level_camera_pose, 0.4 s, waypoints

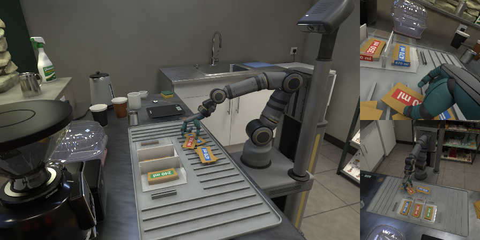R 29 466 875, -11 91 -40, -96 0 27, 28, tips 12 11 104, 12 67 105, 5 37 62. Base. Camera 509, -1 40 92, 100 3 0
R507617469489591460404500527028t500500500i500500500m500500500 B500500500

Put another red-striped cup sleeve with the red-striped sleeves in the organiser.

R508620470491591460403501524028
